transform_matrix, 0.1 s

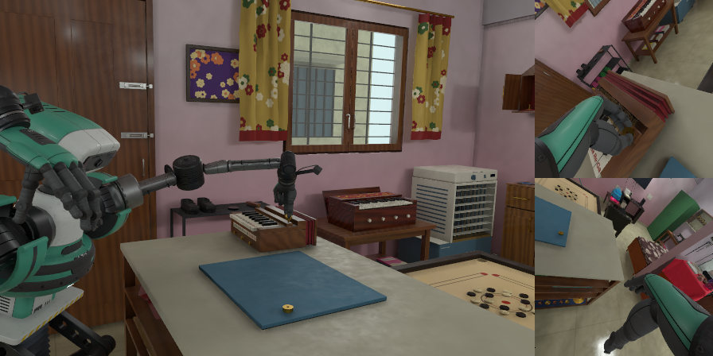R 343 -385 318, 0 0 -100, 100 0 0, 96, tips 15 -12 123, 21 106 124, 4 106 125, -13 107 122, -28 104 102. L 632 549 134, 1 0 -100, 16 -99 0, 9, tips 15 -33 124, 24 -57 125, 6 -58 125, -10 -43 56, -22 -42 51. Base. Camera 718 -963 466, -11 98 -13, 99 11 2
right matrix: 0.000 1.000 -0.001 0.343 1.000 0.000 0.001 -0.385 0.001 -0.001 -1.000 0.318; gripper: 0.096; thumb: 0.015 -0.012 0.123; index: 0.021 0.106 0.124; middle: 0.004 0.106 0.125; ring: -0.013 0.107 0.122; little: -0.028 0.104 0.102
left matrix: 0.986 0.165 0.012 0.632 0.165 -0.986 0.003 0.549 0.012 -0.001 -1.000 0.134; gripper: 0.009; thumb: 0.015 -0.033 0.124; index: 0.024 -0.057 0.125; middle: 0.006 -0.058 0.125; ring: -0.010 -0.043 0.056; little: -0.022 -0.042 0.051
base: 0.000 0.000 0.000

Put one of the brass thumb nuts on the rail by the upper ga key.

right matrix: 0.000 1.000 -0.002 0.343 1.000 0.000 0.000 -0.384 0.000 -0.002 -1.000 0.318
left matrix: 0.986 0.166 0.010 0.633 0.165 -0.986 0.003 0.550 0.010 -0.002 -1.000 0.132; gripper: 0.000; thumb: 0.016 -0.044 0.121; index: 0.023 -0.052 0.124; middle: 0.006 -0.054 0.124; ring: -0.010 -0.043 0.055
